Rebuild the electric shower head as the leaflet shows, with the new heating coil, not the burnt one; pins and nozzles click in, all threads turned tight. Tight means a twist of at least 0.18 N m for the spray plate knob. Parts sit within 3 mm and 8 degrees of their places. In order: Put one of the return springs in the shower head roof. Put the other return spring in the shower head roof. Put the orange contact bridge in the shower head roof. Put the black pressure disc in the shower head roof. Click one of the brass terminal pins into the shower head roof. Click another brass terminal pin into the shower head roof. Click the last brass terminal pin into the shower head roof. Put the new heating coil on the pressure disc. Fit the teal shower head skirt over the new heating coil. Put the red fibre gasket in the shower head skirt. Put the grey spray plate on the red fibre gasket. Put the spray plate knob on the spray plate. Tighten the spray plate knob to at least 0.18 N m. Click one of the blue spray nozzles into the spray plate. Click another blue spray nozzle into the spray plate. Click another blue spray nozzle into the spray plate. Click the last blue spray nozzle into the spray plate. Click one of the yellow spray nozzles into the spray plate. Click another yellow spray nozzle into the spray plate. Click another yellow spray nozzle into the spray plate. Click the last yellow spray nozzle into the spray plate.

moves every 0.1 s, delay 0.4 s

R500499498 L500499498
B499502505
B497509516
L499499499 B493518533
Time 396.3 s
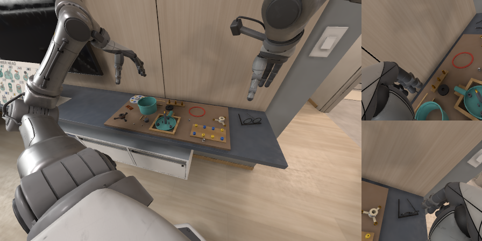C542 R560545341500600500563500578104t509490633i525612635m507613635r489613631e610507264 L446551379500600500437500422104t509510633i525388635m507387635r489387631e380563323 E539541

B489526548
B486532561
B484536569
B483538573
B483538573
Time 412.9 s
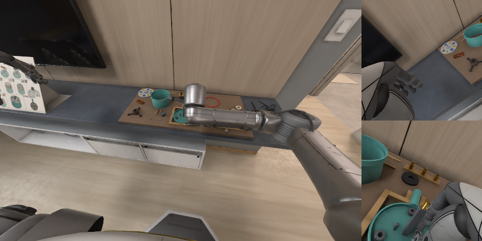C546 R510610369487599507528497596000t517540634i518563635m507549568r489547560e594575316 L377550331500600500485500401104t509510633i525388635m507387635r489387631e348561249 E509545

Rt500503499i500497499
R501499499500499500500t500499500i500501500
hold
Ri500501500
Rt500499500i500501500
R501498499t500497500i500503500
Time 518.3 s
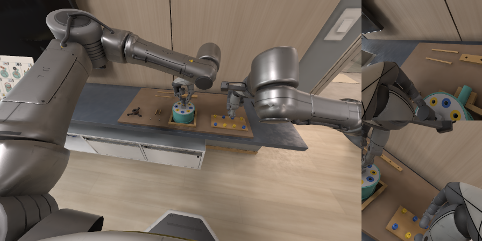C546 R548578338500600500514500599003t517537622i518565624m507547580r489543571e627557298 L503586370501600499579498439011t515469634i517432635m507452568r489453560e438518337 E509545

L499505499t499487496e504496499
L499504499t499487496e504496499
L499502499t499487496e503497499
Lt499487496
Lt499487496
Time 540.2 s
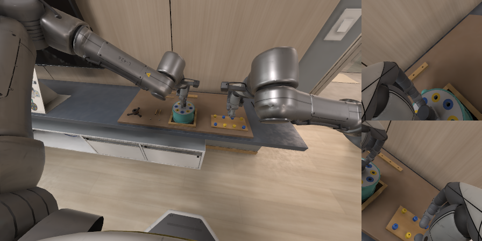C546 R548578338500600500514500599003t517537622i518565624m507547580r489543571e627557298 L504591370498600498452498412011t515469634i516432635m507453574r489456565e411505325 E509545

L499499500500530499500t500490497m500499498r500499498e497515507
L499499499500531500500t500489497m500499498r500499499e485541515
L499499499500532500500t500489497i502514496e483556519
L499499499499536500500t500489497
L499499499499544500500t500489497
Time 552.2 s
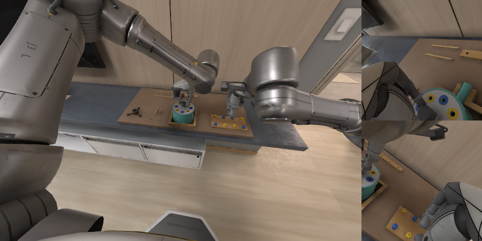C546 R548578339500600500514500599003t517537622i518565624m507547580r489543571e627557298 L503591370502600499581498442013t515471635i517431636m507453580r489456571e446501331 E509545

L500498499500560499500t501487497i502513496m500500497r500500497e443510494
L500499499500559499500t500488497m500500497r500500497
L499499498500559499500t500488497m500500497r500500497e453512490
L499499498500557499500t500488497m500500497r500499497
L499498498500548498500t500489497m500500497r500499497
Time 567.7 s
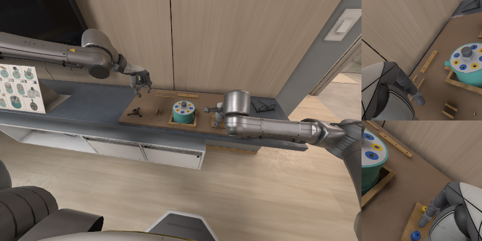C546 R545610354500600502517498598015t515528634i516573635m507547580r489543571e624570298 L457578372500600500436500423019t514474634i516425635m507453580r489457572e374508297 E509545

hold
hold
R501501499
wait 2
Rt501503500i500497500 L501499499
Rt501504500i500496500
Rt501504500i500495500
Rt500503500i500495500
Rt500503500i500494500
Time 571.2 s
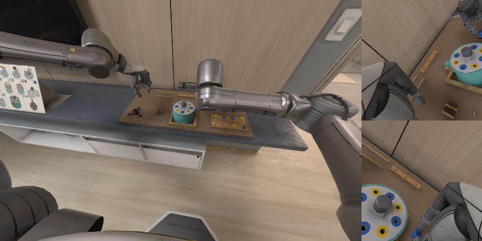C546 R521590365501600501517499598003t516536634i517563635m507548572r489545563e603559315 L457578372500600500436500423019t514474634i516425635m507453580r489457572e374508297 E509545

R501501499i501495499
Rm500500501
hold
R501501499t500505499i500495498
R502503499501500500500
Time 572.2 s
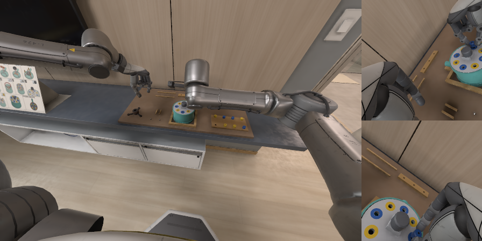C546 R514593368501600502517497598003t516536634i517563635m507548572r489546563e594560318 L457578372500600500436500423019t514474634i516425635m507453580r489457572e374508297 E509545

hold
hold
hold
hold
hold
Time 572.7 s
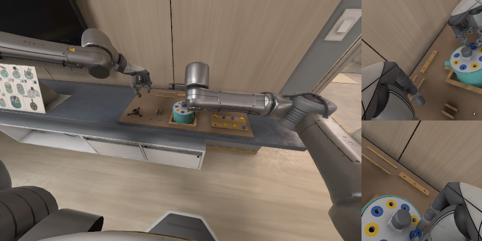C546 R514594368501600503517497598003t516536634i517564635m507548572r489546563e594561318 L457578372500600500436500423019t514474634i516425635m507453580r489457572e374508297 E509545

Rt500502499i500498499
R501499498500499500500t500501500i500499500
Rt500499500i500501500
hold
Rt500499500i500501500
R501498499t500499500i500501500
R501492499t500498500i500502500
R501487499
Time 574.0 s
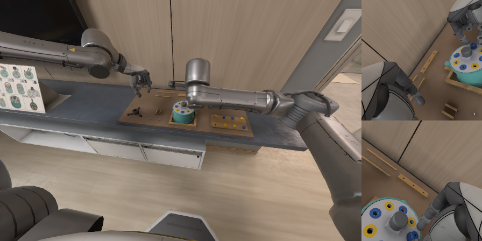C546 R514591368501600503516497599008t516533634i517567635m507548572r489546563e594560318 L457578372500600500436500423019t514474634i516425635m507453580r489457572e374508297 E509545

Rt500499500m500500502
Rt500502500i500496500m500501503
R500499501498498501500t501503500i501495500r500500501
Ri501495500
R501500500499498501500t501503501i501495500
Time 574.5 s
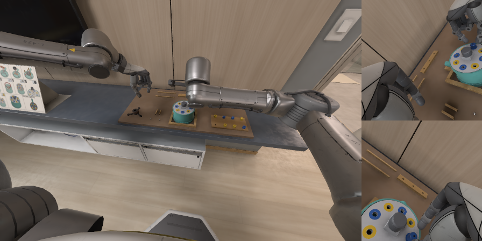C546 R514591368501600502516498599008t516533634i516569635m507546578r489544570e594559318 L457578372500600500436500423019t514474634i516425635m507453580r489457572e374508297 E509545

R501501499500499500500i500495500e500499500
R501501499t500503500i500495500e500499500
R501503499t501505500i501494500
R501507499t501505500i501495500
R501510499t501505500
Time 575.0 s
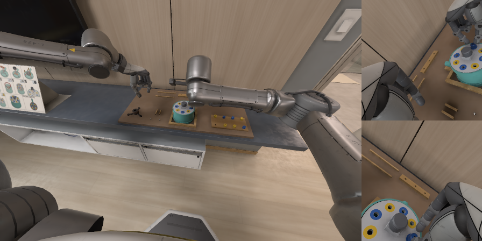C546 R514591368500600500514500599002t516537634i517562636m507547580r489544571e595559318 L457578372500600500436500423019t514474634i516425635m507453580r489457572e374508297 E509545

R501513498t501506500i500499500
R501514499499500500500t501505498i501494498m500500499
Rt501508497i502489497m500500497r500500498
R501514500t501508497i501490497m500500496r500500497
Rt501511497i501490497r500500497
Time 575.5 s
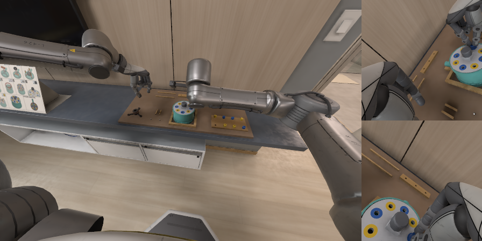C546 R514593369500600501514499599000t517540635i518558636m507547580r489544571e595560319 L457578372500600500436500423019t514474634i516425635m507453580r489457572e374508297 E509545

Rt501513496i501489496m500500497r500500497
R501507498t501510497i501492497
R501498498t500501499i500502500m500500501r500500501
R509493498t499491500i499513500m500500504r500500504
R523492497t498486500i499517500m500500505r500500504e521493492
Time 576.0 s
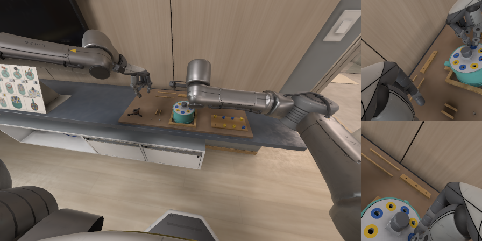C546 R514593369499600501514499599000t517540635i518555636m507547576r489544568e595560319 L457578372500600500436500423019t514474634i516425635m507453580r489457572e374508298 E509545

R539497496501501500500
R551504496i499507500
R557511497
R559513497500501500500
R558513497501502500500
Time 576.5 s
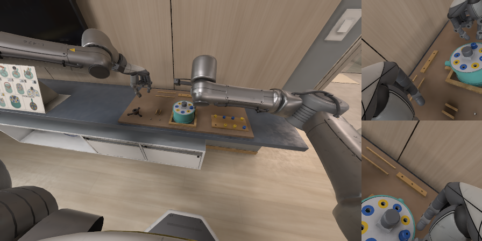C546 R520590368500600500514500599010t515531634i517569636m507547580r489544571e599558317 L457578372501600500436500423019t514474634i516425635m507453580r489457572e374507296 E509545

R556514496e539504466
R548515496e531503470
R535516497500501499500e522505477
R520513499
R508506499
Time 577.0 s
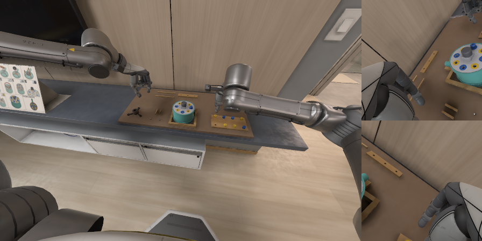C546 R548596367500600502516498599016t515528634i516573636m507547580r489544571e621562303 L457578372500600500436500423019t514474634i516425635m507453580r489457572e374508296 E509545

hold
R499499499501500500500
hold
hold
R497509499
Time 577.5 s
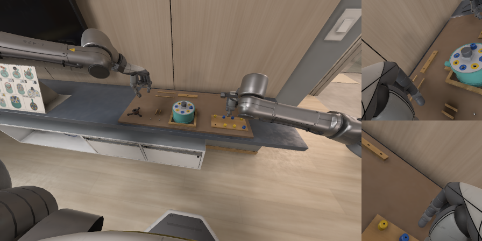C546 R561602367500600502517498599016t515528634i516573636m507547580r489544571e631563292 L457578372500600500436500423019t514474634i516425635m507453580r489457572e373508297 E509545

R493519500
R494521500
R498515499
R501508498
hold
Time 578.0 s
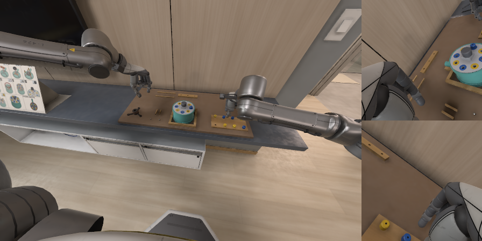C546 R560605367500600502517498599016t515528634i516573636m507547580r489544571e631564293 L457578372500600500436500423019t514474634i516425635m507453580r489457572e374508297 E509545

hold
hold
Rt500501501i500497500
Rt501504501i500494500
Rt501505500i500494500
Rt501507500i500494500
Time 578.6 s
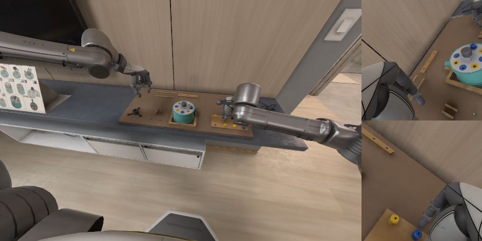C546 R559610367500600502517498599015t515528634i516573636m507547580r489544571e630569293 L457578372500600500436500423019t514474634i516425635m507453580r489457572e374508297 E509545

R501501500500500500500t501507500i500494500
Rt501507500i501494500
Rt501508499i501493499
Rt501508499i500498499
Rt501506499i501495499
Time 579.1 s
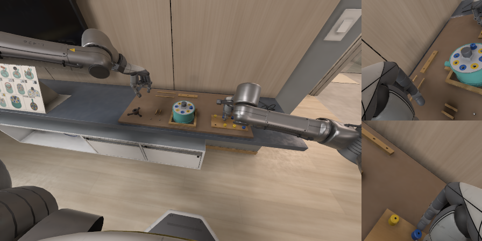C546 R559610367500600502517498599007t515532635i517565636m507547580r489544571e630569293 L457578372500600500436500423019t514474634i516425635m507453580r489457572e374508297 E509545

Rt501510497i501491497m500500498r500500499
Rt501514495i502485495m500500496r500500497
Rt502515495i503485495
Rt501515495m500500497r500500497
R500499499t501514496m500500497r500500497
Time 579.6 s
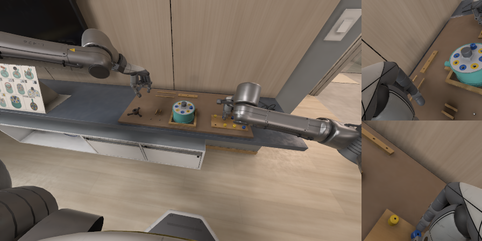C546 R559610367500600502517498599003t516536635i517563636m507547580r489544571e630569293 L457578372500600500436500423019t514474634i516425635m507453580r489457572e374508297 E509545

R500496499t501514496m500500497r500500497
R500493499t501512497i501487496m500500497r500500497
R498489499t501508498i501491497m500500497r500501497
R488484500t501507498i501492497m500500497
R476478501t501507498m500501498r500501499e484489519
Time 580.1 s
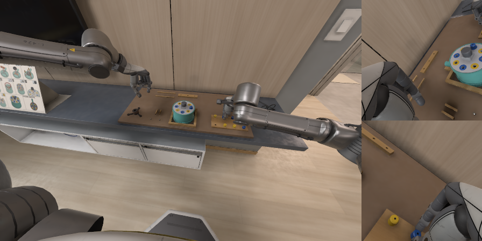C546 R559610367500600502517498599002t516536635i518562636m507547575r489544566e630569293 L457578372500600500436500423019t514474634i516425635m507453580r489457572e374508297 E509545

R463475502e475487527
R454472503t501508498m500500501
R450473503
R449472503t501509498
R449473502t501508498
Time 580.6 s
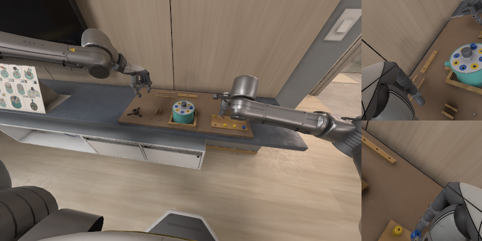C546 R552603368500600502517498599003t516535635i518562636m507548570r489545563e627566297 L457578372500600500436500423019t514474634i516425635m507453580r489457572e373508297 E509545

R450473502e455483527
R450474503t502510497i501490497m500500499e454482524
R449476503t501508498i500492498e453481521
R447479502e454470518
R449486502t501508498i501490497e455474514
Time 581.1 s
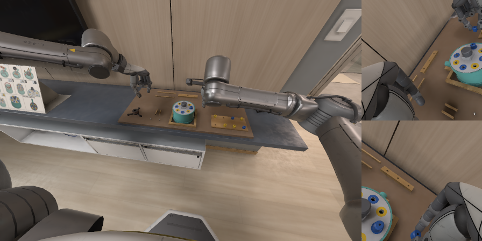C546 R524588369500600502517498599003t516536635i518562636m507548572r489545563e602557315 L457578372500600500436500423019t514474634i516425635m507453580r489457572e374508297 E509545

R460504502t501510497i502489496r500501499e464492509
R473524501t501511497i502488496m500501499e476512505
R488531500t501512497i502487496m500501498r500501498e489520502
R498526499t502514496i502486495e498517500
R501516499t502510497i502490496
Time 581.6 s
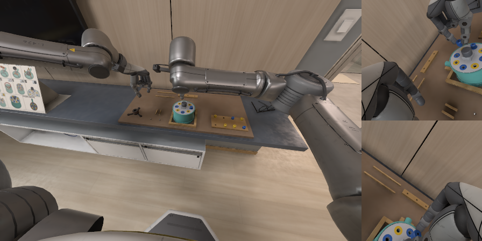C546 R499581371501600502517498598002t516536635i517562636m507548571r489545563e580547323 L457578372500600500436500423019t514474634i516425635m507453580r489457572e374508297 E509545

Rt501507498i501493497
Ri501493498m500499501r500500502
Rm500499502r500499502
R502499499
R503501499500500501500
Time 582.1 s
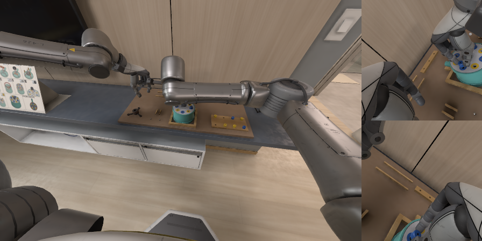C546 R495592371500600502517498599003t516536635i517562636m507549569r489546561e577552324 L457578372500600500436500423019t514474634i516425635m507453580r489457572e374507297 E509545

R503503499500500502500
R502504500
R501504500
R501503499
hold
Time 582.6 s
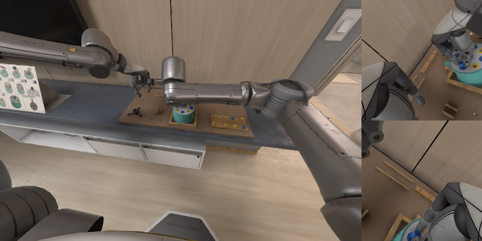C546 R495592371500600502517498599003t516536635i517562636m507548571r489545563e578553324 L457578372500600500436500423019t514474634i516425635m507453580r489457572e374507297 E509545

hold
hold
Rt501504499i501496499
Rt500499500i500499500
R500499499501499500500i500501500
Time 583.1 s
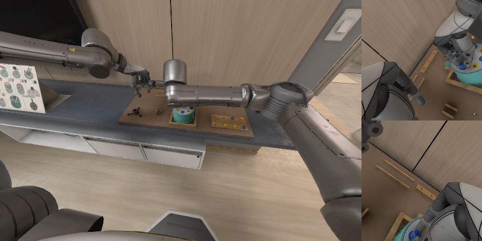C546 R496594372499600502517498599003t516536635i517562636m507548571r489545563e579555323 L457578372500600500436500423019t514474634i516425635m507453580r489457572e374507297 E509545

hold
R501499499t500499500i500501500
R501498499i500501500
R501493499t499495500i499505500
R501488499500501501500t499496499i499506499m500499503r500499504
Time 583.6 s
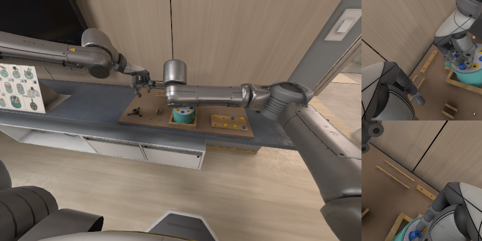C546 R495594372499600503516498599005t516534635i517563636m507548571r489545563e579555323 L457578372500600500436500423019t514474634i516425635m507453580r489457572e374507297 E509545

R501489499t500499499i499504499m500499506r500499506
Rt500502500m500500505r500499506
Rm499501504r500499504
Rm499500502
Rt500502500i500498500m500500504r500500502
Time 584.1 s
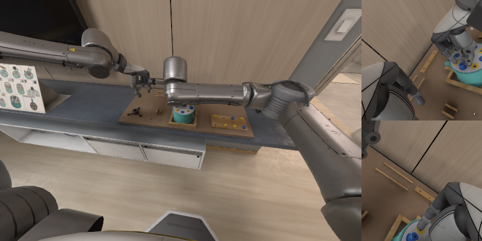C546 R495591372498600503517498599011t515530634i516569635m507547574r489544566e579553323 L457578372500600500436500423019t514474634i516425635m507453580r489457572e374507297 E509545

R500500499499498499500t501505500i501495500m500500503
R500500499497497498500t501506500
R500500499t501506500i501495500
R500500499t501505500i500495500
Rt501505500i500495500
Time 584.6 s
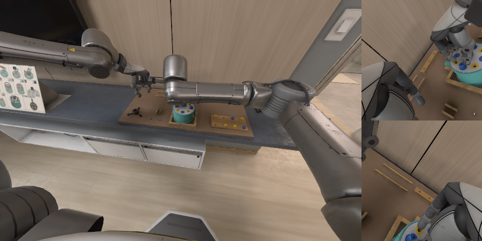C546 R495591372498600502517498599008t516533635i516568636m507547579r489543571e579553323 L457578372500600500436500423019t514474634i516425635m507453580r489457572e374507297 E509545

R501501499t501505500i500495500
R501505499t501505500i501495500
R501509499t500502499i500497499
R501512499t501508497i502492497m500500498r500500498
R501515499t501512496i502487496m500500496r500500497
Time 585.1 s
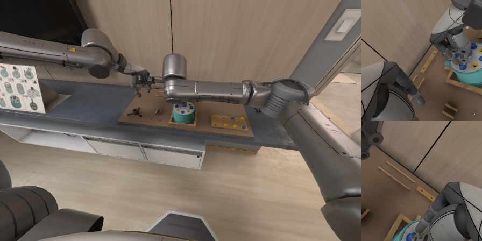C546 R495591372500600500514500599000t517542635i517560636m507547580r489544571e578553323 L457578372500600500436500423019t514474634i516425635m507453580r489457572e374507297 E509545

R501514500t501514496i502486495r500500497
Rt501513496m500500497r500500497
Rt501513496m500500497r500500497
Rt501513495m500500497r500500497
R502514500t501513495m500500497r500500497
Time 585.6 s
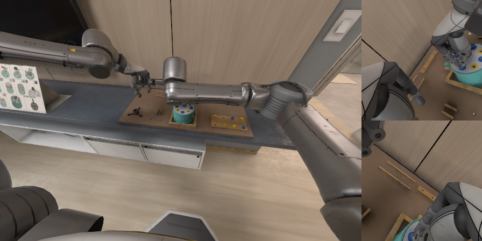C546 R495593372499600501514499599000t517544634i518557636m507547577r489544569e578555324 L457578372500600500436500423019t514474634i516425635m507453580r489457572e374508298 E509545

R502516500t501513495m500500497r500501497
R502518500t501513496m500500497r500501497
Rt501513496m500500497r500501497
R502518500499500499500
R502518500t501513496m500501498r500501499
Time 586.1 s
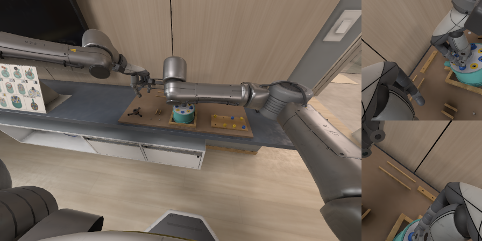C546 R495592373499600501514499599000t517544634i518556635m507547573r489544564e578554324 L457578372500600500436500423019t514474634i516425635m507453580r489457572e374508298 E509545

hold
R502516500t501512496i502488496r499501499
R502505500t500505498i501495498m500500502r500500502
R503493500t498493500i499507500m500499505r500499506e501492500
R507479499t497484500i498516500m500500507r501496508e504485500
R515468497501499500500t497485500i498516500m500499505r500498508e512481499
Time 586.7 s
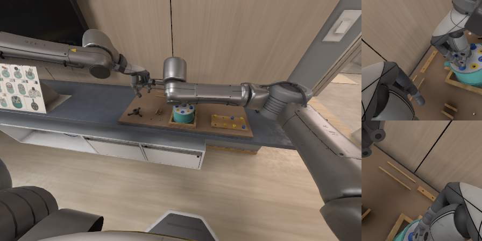C545 R495593373499600501514499599000t518545634i518556635m507548568r489546561e578555325 L457578373500600500436500423019t514474634i516425635m507453580r489457572e374508298 E509545

R532476494501496500500m500500502e531489493
R549492494500493500500i500504500m500500502e549499486
R559506495500491500500m500500502e559509479 L502499499500500501500
R560510495500489500500m500500502e560511474
R558512494500488500500m500500502e559511469 L500500499
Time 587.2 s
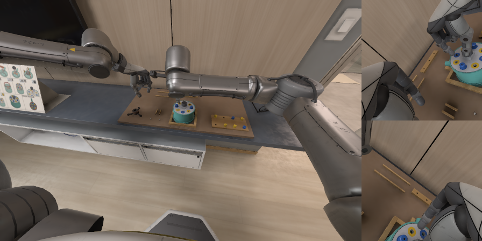C546 R501583371500600501512499599014t515530634i516572635m507547576r489543571e584548322 L457577372501600500436500423019t514474634i516425635m507453580r489457572e374507296 E509545

R557513494500488500500m500500502e555511466
R557514494500488500500e554509461
R558515495500487500500m500500502
R558515495500488500500
R557515495501489500500
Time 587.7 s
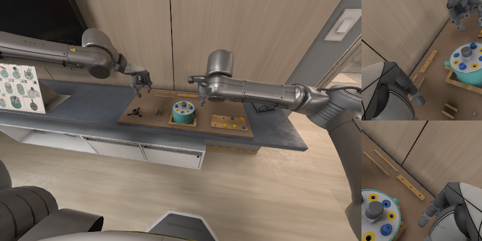C546 R528588369500600501495499600016t515528634i516573635m507547578r489543571e609552312 L457578372500600500436499423019t514474634i516425635m507453580r489457572e374507297 E509545

R556515494501490500500
R552515495500491500500
R540516496500493500500
R526515497500496500500e512500481
R513509498
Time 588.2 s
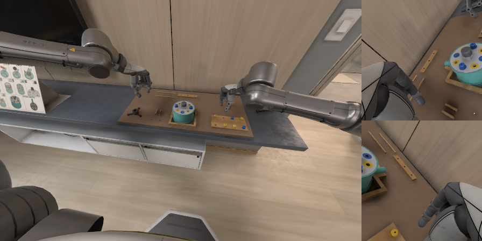C546 R560597367500600502472498596016t515528634i516573635m507547580r489543571e637556286 L457578372500600500436500423019t514474634i516425635m507453580r489457572e374507297 E509545

R504503499
hold
hold
hold
hold
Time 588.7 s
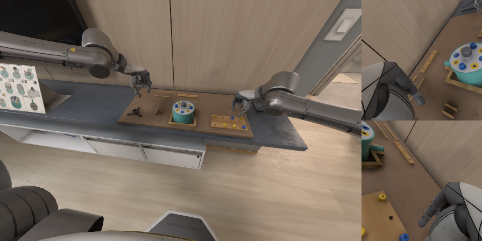C546 R572602366499600502465498594016t515528634i516573635m507547580r489543571e643555277 L456578372500600500436499423019t514474634i516425635m507453580r489457572e374507297 E509545

hold
R499499500
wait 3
R497509497
R493519496
R494521496
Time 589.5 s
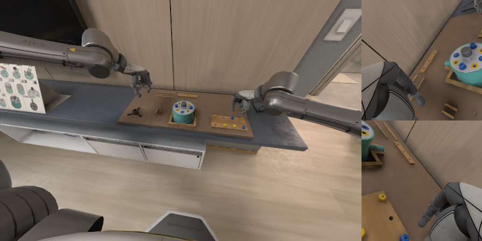C546 R572602367500600502465498594016t515528634i516573635m507547580r489543571e643555278 L457578372500600500436499423019t514474634i516425635m507453580r489457572e374507297 E509545

R498515498
R500508499
hold
hold
hold
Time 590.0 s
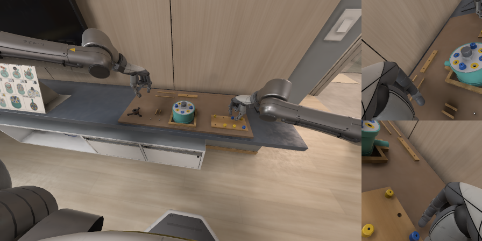C546 R570609366500600502466498594016t515528634i516573635m507547580r489543571e642559278 L457578372500600500436499423019t514474634i516425635m507453580r489457572e374507297 E509545

Rt501503500i500497500
Rt501504500i500495500
Rt501505500
Rt501505500i500495500
Rt501505500i500495500
Rt501505500i500495500
Rt501506500i501495500
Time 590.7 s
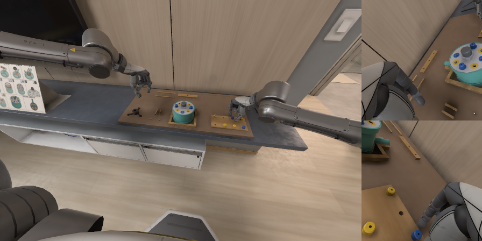C546 R570610366500600502465498594014t515529634i517571635m507547580r489543571e642561278 L457578372500600500436499423019t514474634i516425635m507453580r489457572e374507297 E509545

Rt501506500i501495500
Rt501507500
Rt501504499i500497499
Rt501508497i501493497m500500498r500500499
Rt502513496i502489496m500500496r500500497
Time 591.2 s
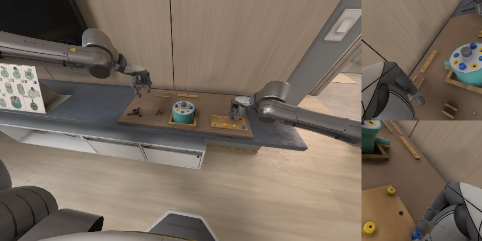C546 R570610366500600502465498594006t516533635i517564636m507547581r489543571e642560278 L457578372500600500436499423019t514474634i516425635m507453580r489457572e374507297 E509545

Rt501515495i502487495
Rt502515496i502488496m500500497r500500497
R500500499t501514496m500500497r500500497
R500497499t501514496m500500497r500500497
R500494499t501514496m500500497r500500497
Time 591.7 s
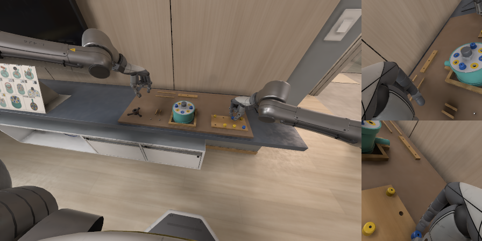C546 R570610366500600502465498594003t516535635i517562635m507547579r489543570e642560278 L457578372500600500436499423019t514474634i516425635m507453580r489457572e374507297 E509545

R500492499t501513496m500500497r500501497
R494488498500499501500t501513496m500500497r500501497
R482483498500497501500t501513496m500500497r500501497
R468479497500494500500t501513496m500500497r500501498
R456478497500490500500t501513496m500501497r500501499
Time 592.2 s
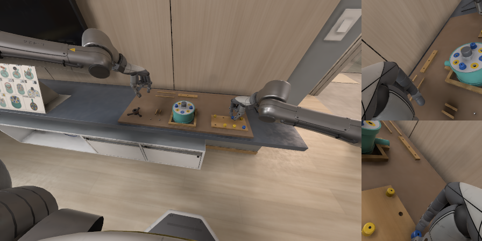C546 R570609366500600502465498594002t516536635i518562636m507548574r489543565e642560278 L457578372500600500436499423019t514474634i516425635m507453580r489457572e374507297 E509545

R450478496500487500500t501513496r500502499
R448478496500486500500t501513496e477490531
R449478495500485500500t501513496e476488530
R449478496500485500500t501513496
R449479496500484500500t501513496
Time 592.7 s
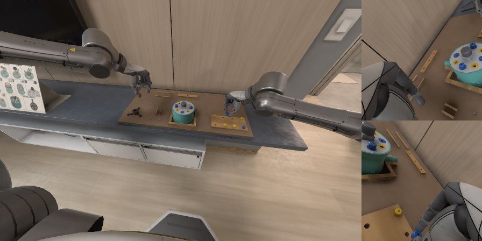C546 R558601365499600502458498591003t516536634i518562636m507548569r489545561e639557284 L457578372500600500436499423019t514474634i516425635m507453580r489457572e374507297 E509545

R448480496500484501500t501513496
R448481495500484501500t501513496
R448483495501485501500t501513496
R451489496501487501500
R456500496500489501500
